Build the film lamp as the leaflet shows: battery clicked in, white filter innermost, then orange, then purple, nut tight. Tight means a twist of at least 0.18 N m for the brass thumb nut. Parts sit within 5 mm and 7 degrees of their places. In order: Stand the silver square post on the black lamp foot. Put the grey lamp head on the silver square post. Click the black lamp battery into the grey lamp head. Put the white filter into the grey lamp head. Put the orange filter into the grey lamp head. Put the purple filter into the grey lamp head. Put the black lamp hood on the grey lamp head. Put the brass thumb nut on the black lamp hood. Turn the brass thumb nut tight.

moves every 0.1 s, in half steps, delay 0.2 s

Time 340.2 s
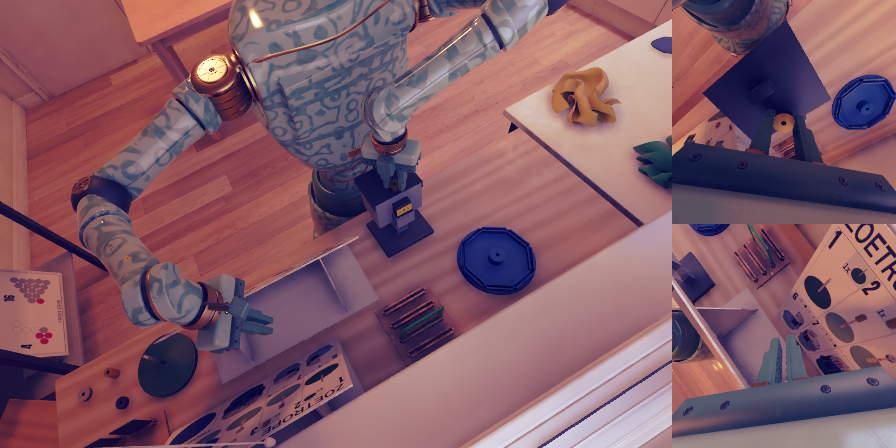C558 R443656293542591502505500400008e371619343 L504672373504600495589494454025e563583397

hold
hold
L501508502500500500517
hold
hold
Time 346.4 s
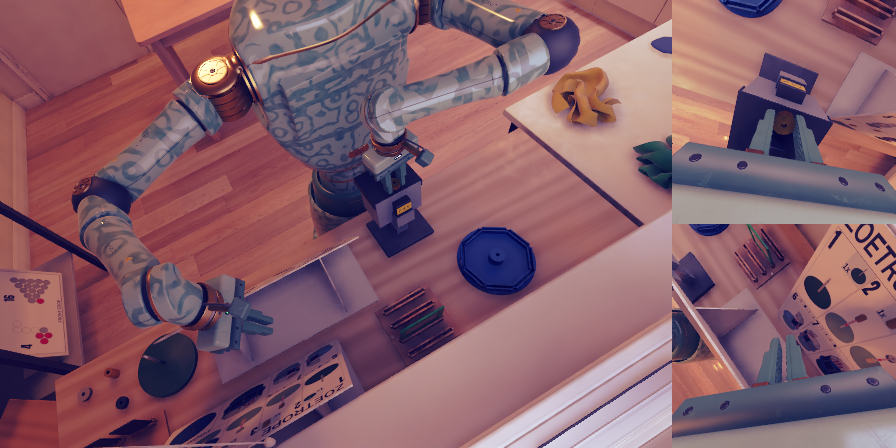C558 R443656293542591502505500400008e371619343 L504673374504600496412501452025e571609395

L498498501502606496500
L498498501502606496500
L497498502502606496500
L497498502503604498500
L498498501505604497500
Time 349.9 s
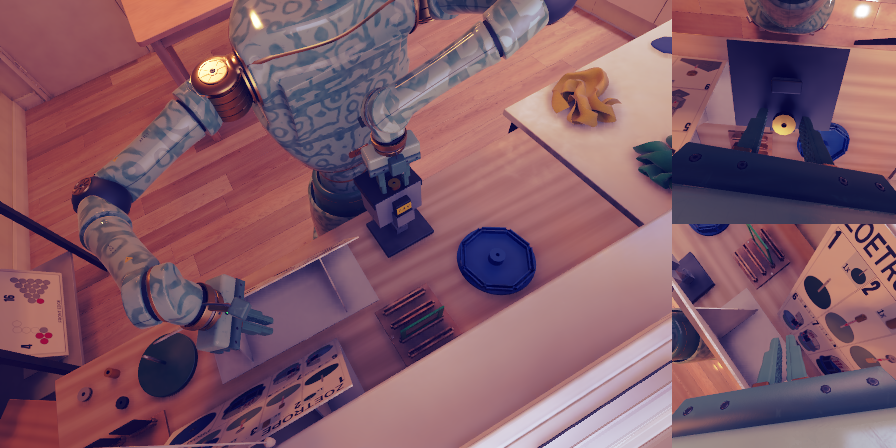C558 R443656293542591502505500400008e371619343 L503673374503600495591499541042e565588396

L499500503497394506500
L500500500496396505500
L500500500496394505500
L498498501497392506500
L501498502497392506500
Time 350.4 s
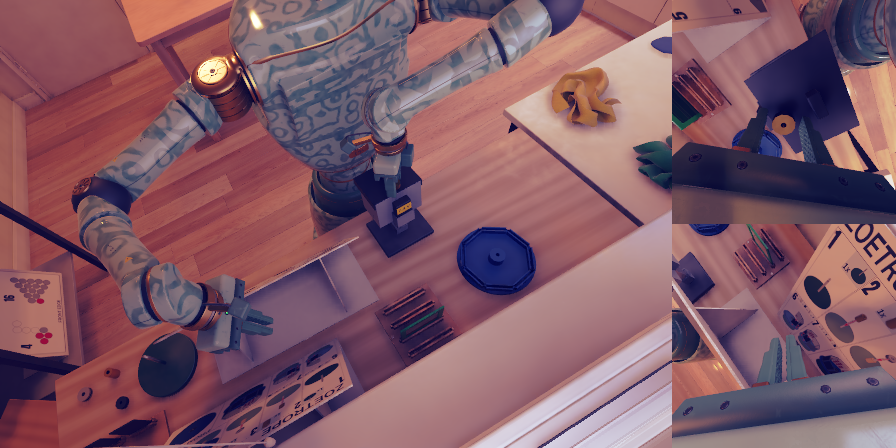C558 R443656293542591502505500400008e371619343 L503673374503600495518504598042e567592396

L501500502499394505500
L500500500497392506500
L500500500496394505500
L501498502496394505500
L499500503499394505500
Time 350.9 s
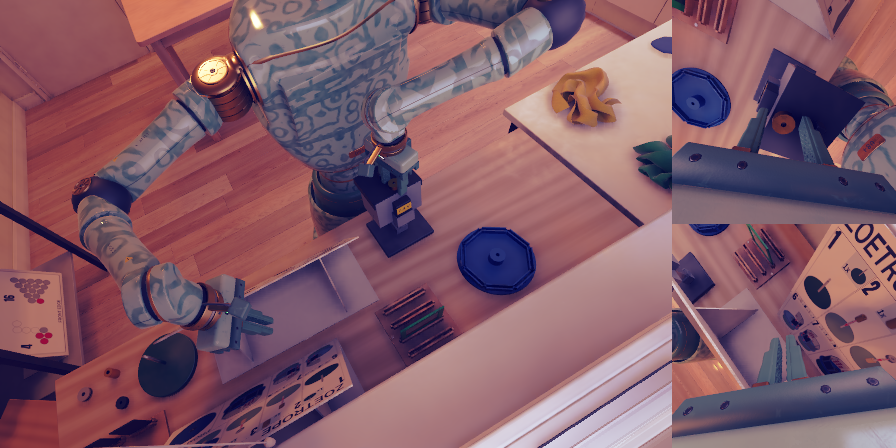C558 R443656293542591502505500400008e371619343 L503673374503600495428505569042e569598395

L498500501497394506500
L500500500496394505500
L501498502498394504500
L501498502499392505500
L500500500497392506500
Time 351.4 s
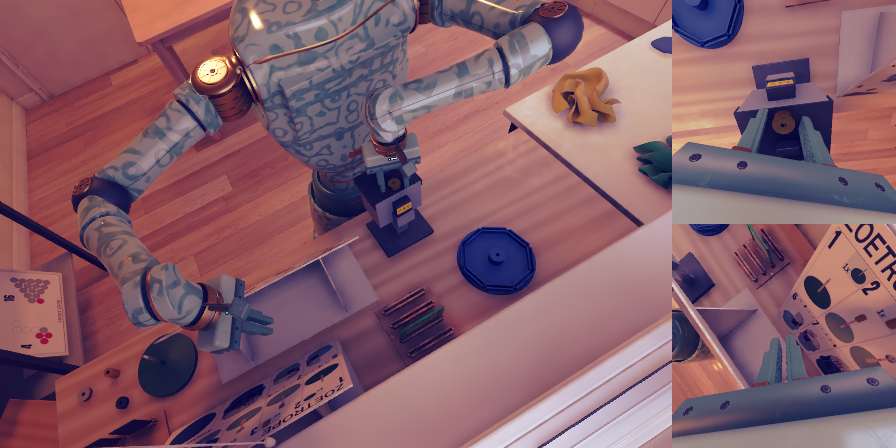C558 R443656293542591502505500400008e371619343 L503673374503600495402502479042e571605395

L500500500496394505500
L499500503496394505500
L499500503497394506500
L501500502497392506500
L501500502499400505500
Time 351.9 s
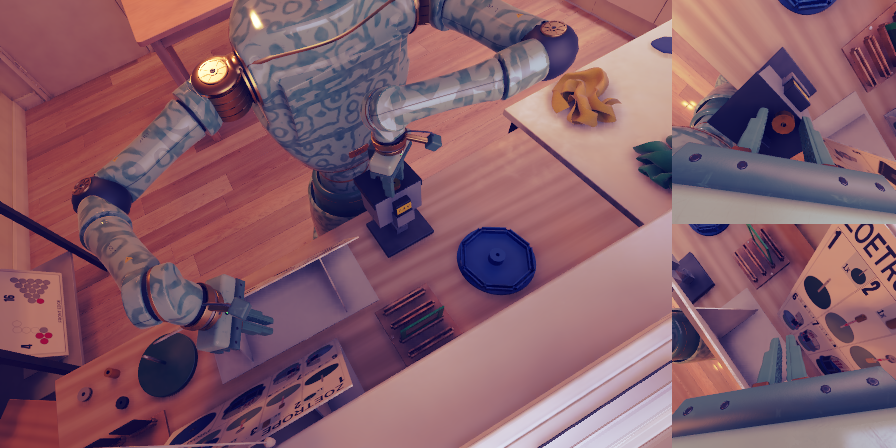C558 R443656293542591502505500400008e371619343 L503673374503600495463496407042e572614395

L498498501499438503500
L498498501500478500500
hold
hold
L501500502500500500460
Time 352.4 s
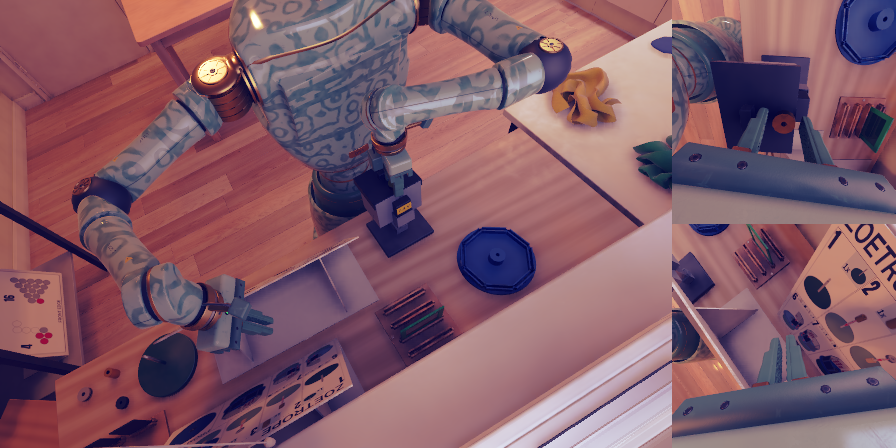C558 R443656293542591502505500400008e371619343 L503673374503600495530494405042e572620395

L500500500500500500460
L500500500500500500472
hold
L501500502500508500500
L500500500501544497500
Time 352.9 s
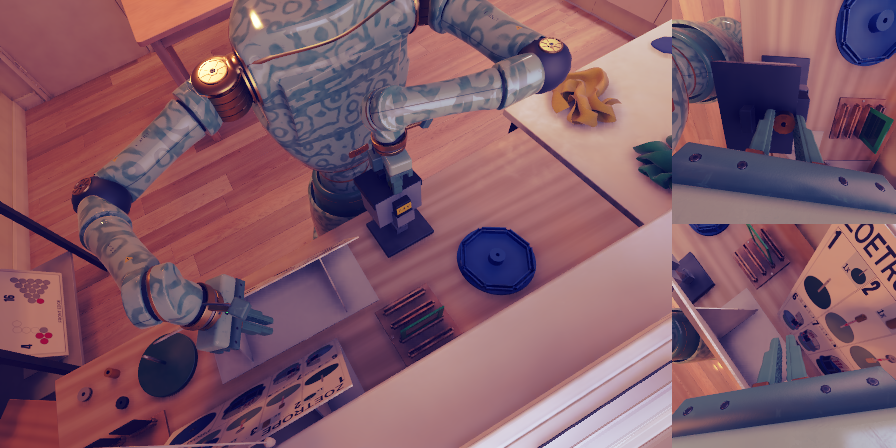C558 R443656293542591502505500400008e371619343 L503673374503600495530495405025e572620395

L500500500501584495500
L498500501501604495500
L498500501502608496500
L500500500502606496500
L500500500502608496500
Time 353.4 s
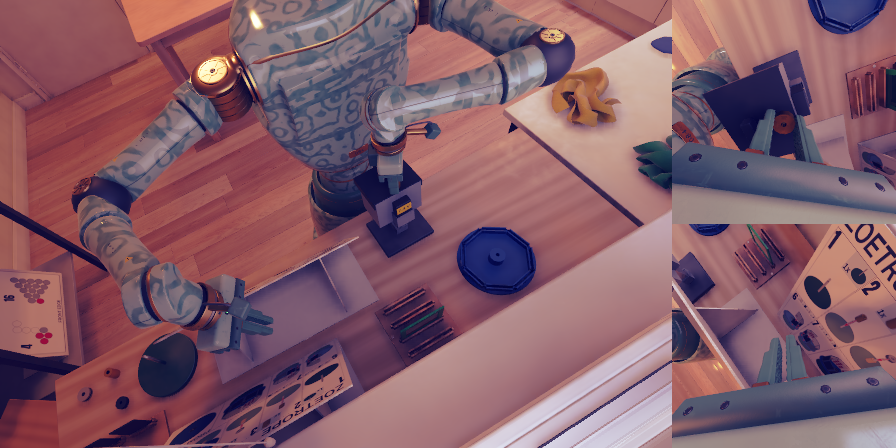C558 R443656293542591502505500400008e371619343 L503673374504600495480496402025e572615395

L498500501501606495500
L498500501501608495500
L497500499502606496500
L497500499502608496500
L498500501502608496500
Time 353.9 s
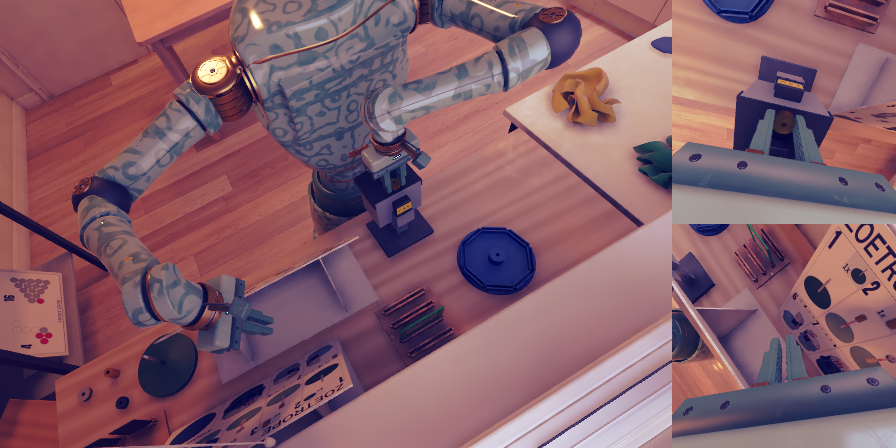C558 R443656293542591502505500400008e371619343 L504673374504600495408502462025e571606395

L498500501502608496500
L498500501503606498500
L498500501503608498500
L498500501502606496500
L497500502502608496500
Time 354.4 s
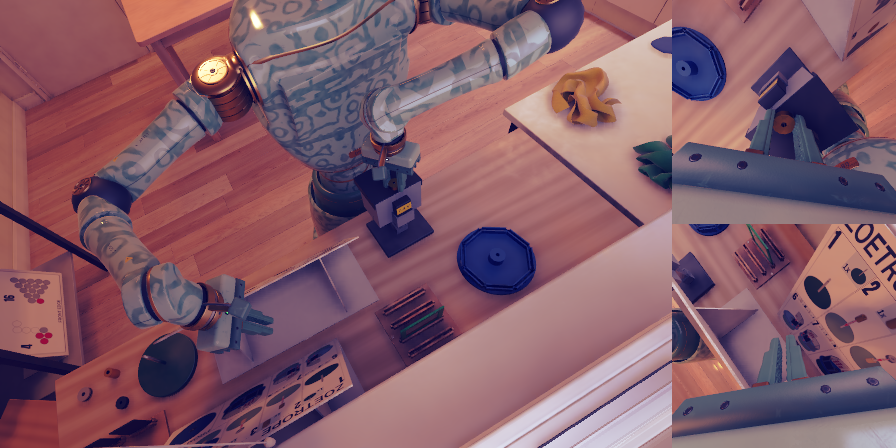C558 R443656293542591502505500400008e371619343 L504673374504600495418506556025e569598395

L497500502504606495500
L498500501505608497500
L498500501505608497500
L498500501504608495500
L498500501504608495500
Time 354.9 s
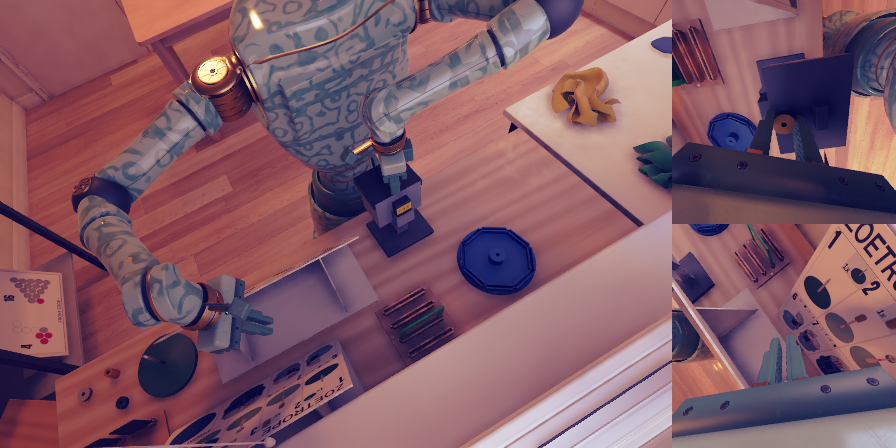C558 R443656293542591502505500400008e371619343 L503673374504600495501505600025e567592395

L498500501504606495500
L499500503502608496500
L498500501502606496500
L498500501502608496500
L499500498502608496500
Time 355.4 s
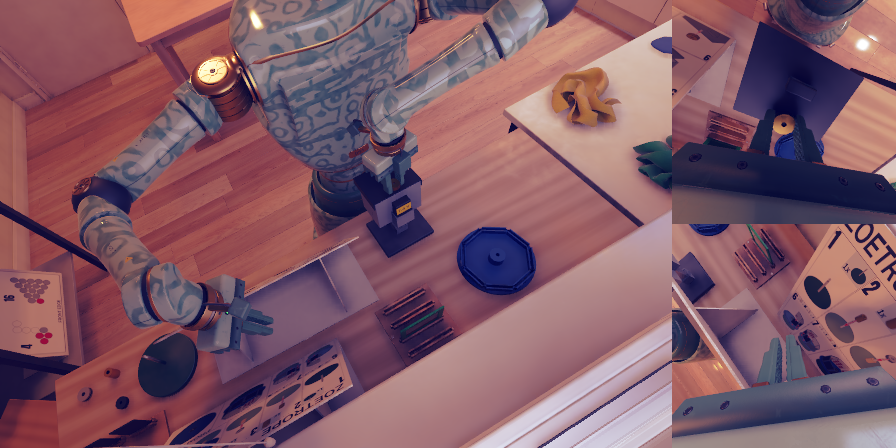C558 R443656293542591502505500400008e371619343 L503673374504600495584500554025e564587396

L498500501502606496500
L498500501502600496500
L497500499502564499500
L497500499501526502500
hold
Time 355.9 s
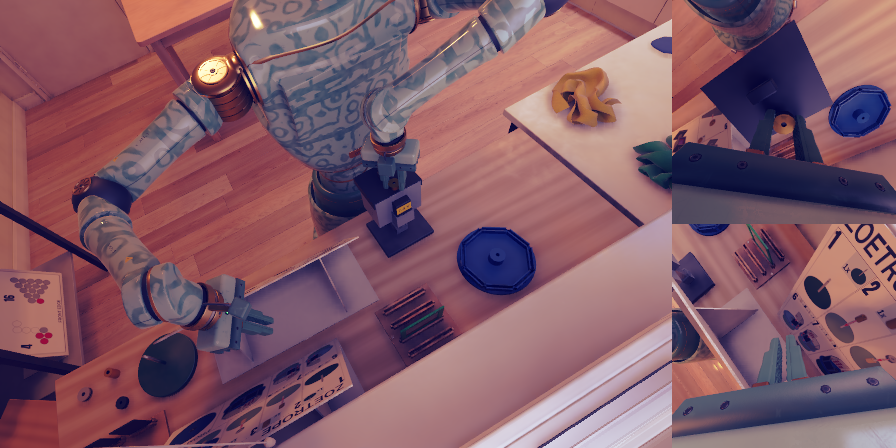C558 R443656293542591502505500400008e371619343 L504673374504600495593494463025e562583396

hold
L498500501499498503517
hold
hold
hold
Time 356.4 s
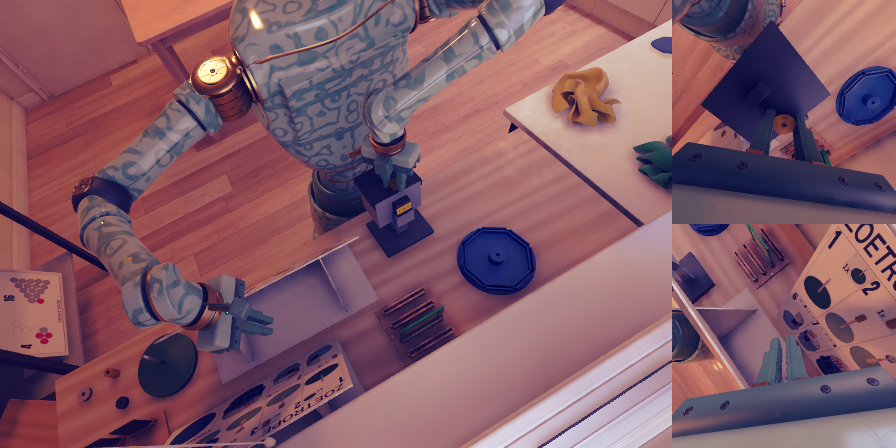C558 R443656293542591502505500400008e371619343 L504673374504600495588494452037e562583396

L498498501501492502500
L498498501499456503500
L500500500498418504500
L501500502496398505500
L501498502497394506500
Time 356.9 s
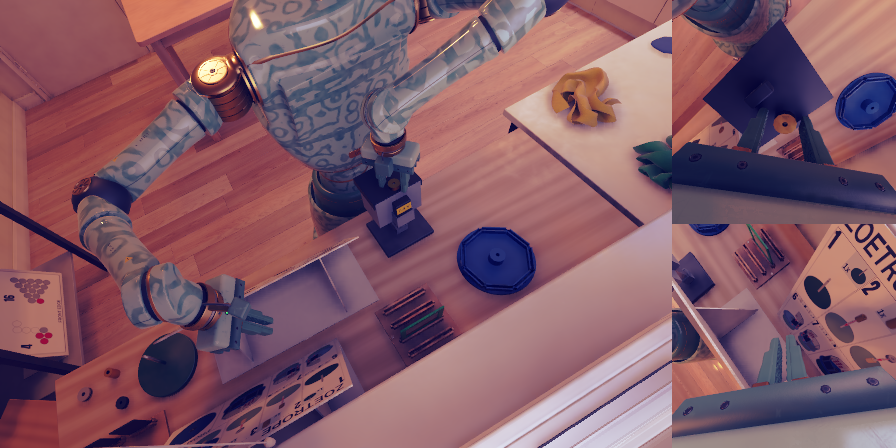C558 R443656293542591502505500400008e371619343 L503673374503600495593495464042e563584396

L500498500497394506500
L500500500497394506500
L500500500496392505500
L499498503497392506500
L499498503497392506500
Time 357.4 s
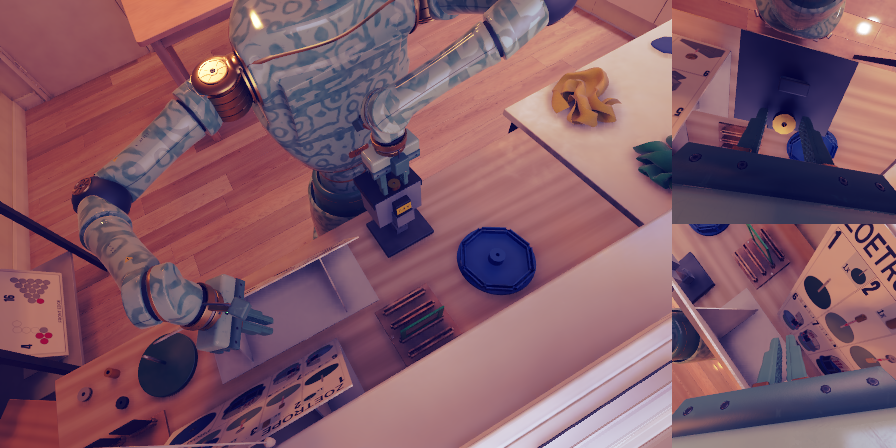C558 R443656293542591502505500400008e371619343 L503673374503600495583500555042e565588396

L501500502497392506500
L500500500497392506500
L500500500496392505500
L500498500496394505500
L500498500497394506500
